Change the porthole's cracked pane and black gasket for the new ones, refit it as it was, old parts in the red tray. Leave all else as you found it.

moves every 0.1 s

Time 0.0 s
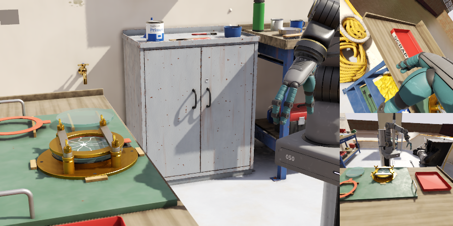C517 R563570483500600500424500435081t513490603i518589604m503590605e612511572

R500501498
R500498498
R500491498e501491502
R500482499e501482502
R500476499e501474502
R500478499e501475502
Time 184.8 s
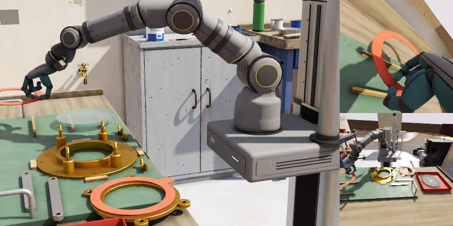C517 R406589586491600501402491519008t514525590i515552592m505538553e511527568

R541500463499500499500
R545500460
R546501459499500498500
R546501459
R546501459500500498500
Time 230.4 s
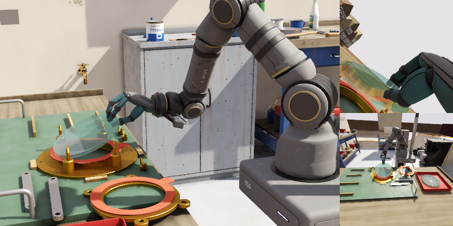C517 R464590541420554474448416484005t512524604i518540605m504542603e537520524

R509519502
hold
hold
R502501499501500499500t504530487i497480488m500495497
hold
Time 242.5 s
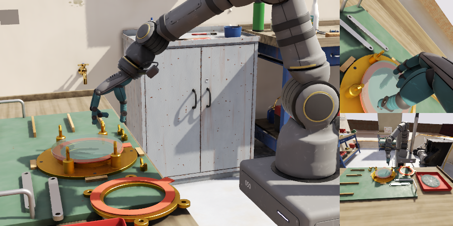C517 R464585527498600500401498484044t512504606i515579607m504542587e556506504

Rt501481498m501490472
Rt500489498m501498482
Rm500500492
Rm500500496
R501499497500501499500t500503501i499497501
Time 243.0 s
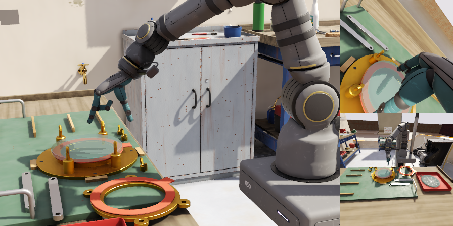C517 R464585527498600500401498484059t513489603i513586605m505537563e556506504

R500500485500506498500t500508501i499492496
R498500470499512495500t500511498i500488491
R497501456499517493500t500511493i500490488
R495501448498521492500t500511488i501491489
R495501444499523492500t500510489i501490494
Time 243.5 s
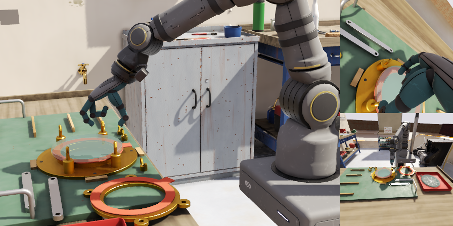C517 R463585513506600498400506503034t513506596i513569593m505537562e557505500

R494500442498524492500t501512492i501491497
R494500442499524493500t501510496i500498499
R495500442499525493500t500503499i500498499
R496501443499525492500t500507498i501489497m500500498
R499501444499525492500t500502500i500498500m501500500
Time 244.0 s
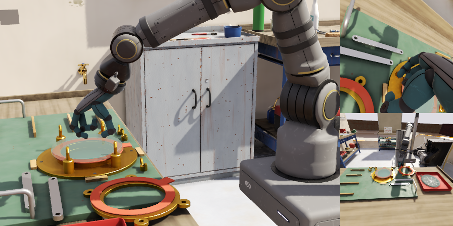C517 R460586490516598492408518534017t513517590i514558590m505537562e553508489

R507501447499524494500t500507498i501493498m500500499e494512466
R517501451500523496500t500499500i499505501m500500501
R535501457503521502500
R551502464506519506500
R564502470508517510500
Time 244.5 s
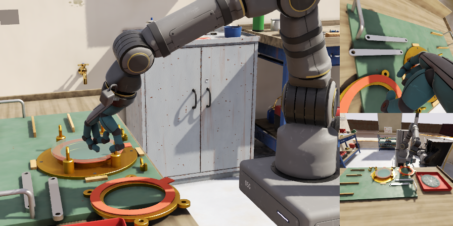C517 R471586473514599491422516561019t513518590i514561591m505537562e557509479

R569504475509515511500
R565512480508513510500
R555522484507511509500
R538529489505508506500
R522531493
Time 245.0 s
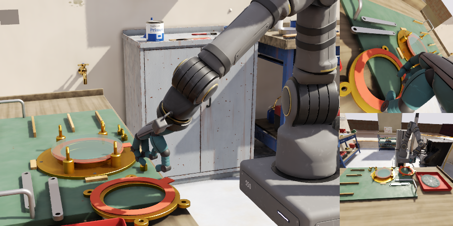C517 R492593466500600499432501573019t513517590i514562591m505537562e570505483

R511523497
R505513499
R502505500
hold
hold
hold
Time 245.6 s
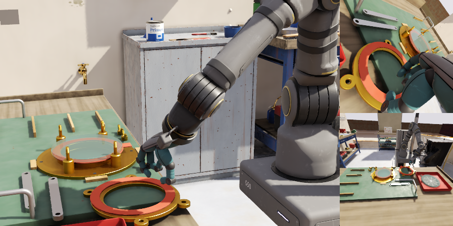C517 R493598466500600500432500574019t513517590i514562591m505537562e570506479

R502509499
R503518499
R503524499
R503524499
R503523499
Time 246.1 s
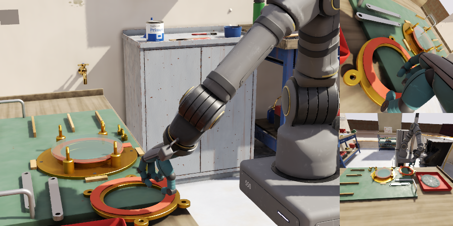C517 R494604465500600500432500574019t513517590i514562591m505537562e570509474

R502521499
R501520500
R501519499
R501513500
hold
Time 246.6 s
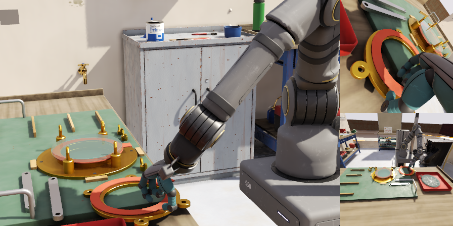C517 R494612465500600500432500574019t513517590i514562591m505537562e568512468

hold
Rt500502500i500498500
R501500499t501504501i501495501
hold
Rt501503500i501495500
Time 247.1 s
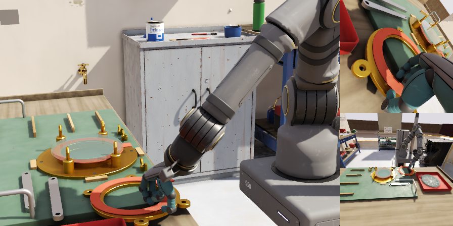C517 R494613465500600500432500574014t514520591i514558592m505537562e568512467

Rt500502500i500495500
Rt500502500i500495500
Rt500502500i500495500
Rt500503500i500495500
Rt501503500i501495500
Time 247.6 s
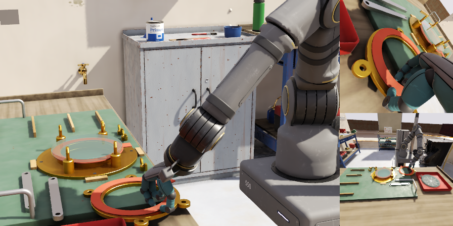C517 R494613465500600500432500574008t514523591i515551592m505537562e568512467

Rt500500499i500498499
Rt500503498i501496497m500500498
Rt500507497i501494496m500500497
Rt500508497i501493497
Rt501508496i502492496m500500497
Rm500500497
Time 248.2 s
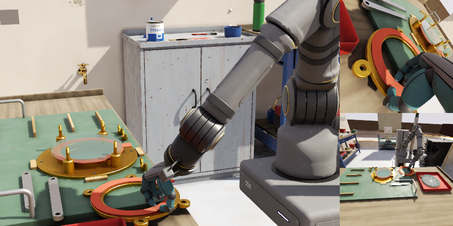C517 R494613465500600500432500574007t515524591i515551592m505537559e568512467

hold
Rm500500497
hold
hold
R502496499501500501500m500500498
R502491499
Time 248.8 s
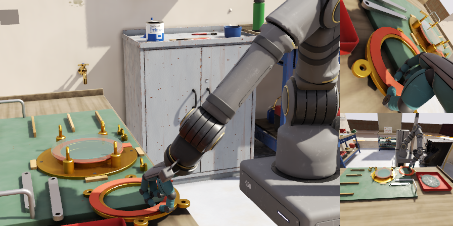C517 R494613465500600500433500574007t515524591i516551592m505537555e568512467

R502487499502500502500
R501484499502500502500m500501499
R501477499503500502500
R501468499503500502500
R501460499503500502500
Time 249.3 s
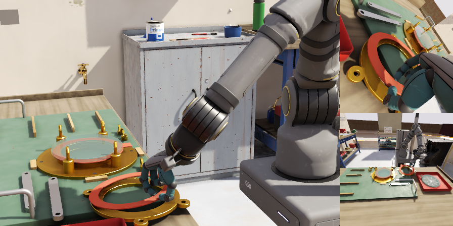C517 R494605465498600503432496574007t515525590i516552593m505538553e570510472

R502456500503500503500e507486530
R502458500
R502463500502500502500
R501475500
hold
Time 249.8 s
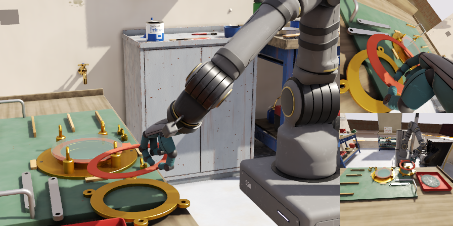C517 R494590465495600505433493573007t515525590i516552593m505538553e572505483

hold
hold
Rt501506498i501490494
hold
R500500501501501501500
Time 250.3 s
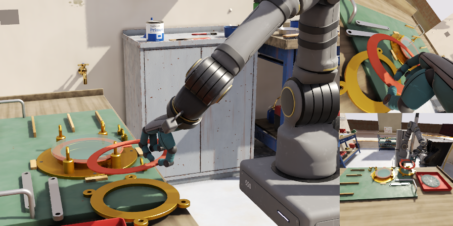C517 R494589465495600506433492573007t515525590i516552593m505538553e572505484

R493500510501503501500
R484500521501506502500
R476500533501509503500
R470500541501511503500
R467500545501512504500
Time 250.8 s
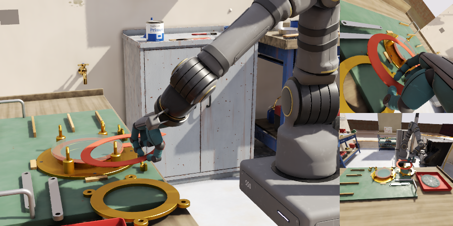C517 R487589474493599508439490579007t515525590i516552593m505538553e570506481

R466500546501512504500
R466500547501512504500
R466501547501512504500
R466501547501512504500
R465501547501512504500
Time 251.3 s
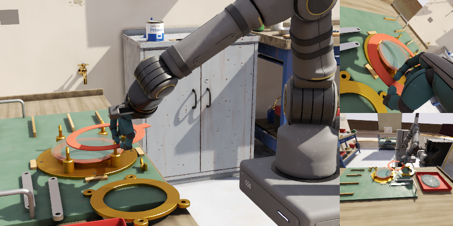C517 R473589493490599510454487588007t515525590i516552593m505538553e562510473

R466500547502512504500
R466500546502512504500
R467502545502512504500
R469504542501512504500
R476512532501509503500
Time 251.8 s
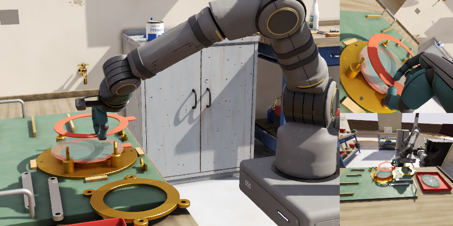C517 R459590512488598514470483594007t515525590i516552593m505538553e547518470

R485519522
R493525511
R498526505500501501500
R500519501
hold
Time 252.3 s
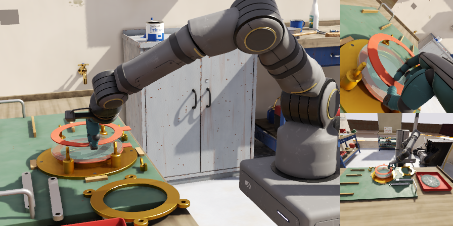C517 R455599517487598515475482595007t515525590i516552593m505538553e539524469

hold
Rt501505499
R502500499
hold
R501500499
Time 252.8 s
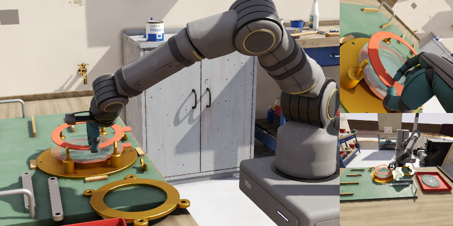C517 R455600517487598514475483595008t515524591i516551592m505538553e539524468

R500502500498500499500
R499504500495500498500
R499506500494500498500
R499507500495500499500
R500507500496500499500
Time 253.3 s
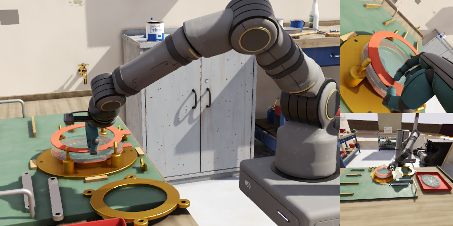C517 R454602517488599509475488596008t515524591i516551592m505538553e538524471

R501507500
R501507500500500500500
R501506499t501505498i501493496
R501504499t500502500i500498499
Rt500499500i500501500
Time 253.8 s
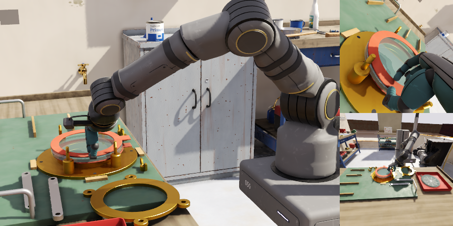C517 R454605517489599508475489596008t515524591i516551592m505538553e536525471

Rt500498500
Rt500497500i500503500
Rt499494501i499508500m500499503
Rt498493500i498510500m500500505
Rt499496499i498508499m500500505
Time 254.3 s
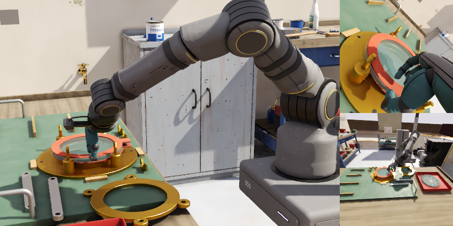C517 R454605517489599508475489596017t514518592i515558592m505537556e536525471

Rm500500505
Rm500499504
Rm500499503
Rm500500502
hold
hold
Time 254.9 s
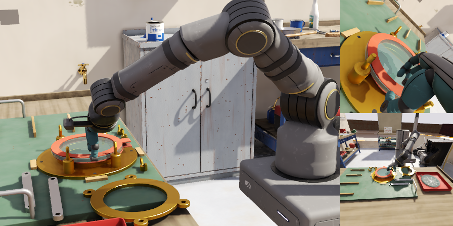C517 R454605517489599508475489596020t514517591i514562591m505537562e536525471

R502488499
R502475499
R502463499
R502458500
R501461500
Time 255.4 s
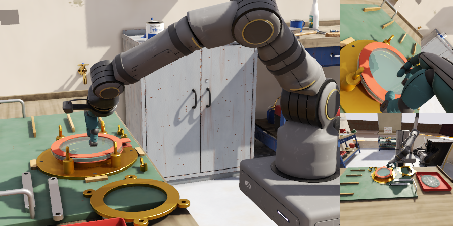C517 R454594517489599508475489596020t514517591i514562591m505537562e540521473

R501467500
R501478500
hold
hold
hold
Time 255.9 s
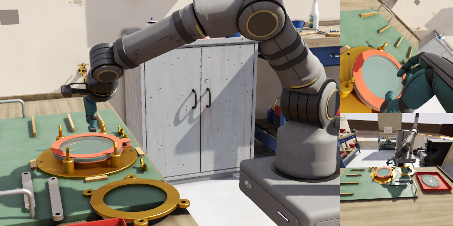C517 R454587518489599508475489596020t514517591i514562591m505537562e542518475

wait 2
Rt500497504i499506503m500501504
Rt500484511i500522506m499510521
Rt500469509i502538502m498539534
Rt499459497i504538496m498566525
Rt497467489i504525493m499564507
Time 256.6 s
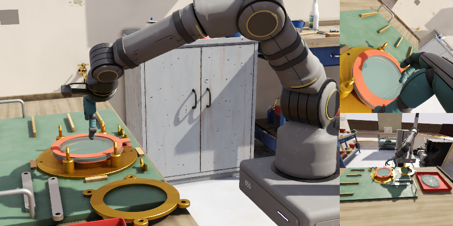C517 R454587518489599508475489596081t514489601i515597596m504570597e542518475

Rt498481489i503513494
Rt500493494
Rt501497497
R502499498500499500500t501502501i500498502m500498502
R504499496500492499500t500508506i500492506m500492507
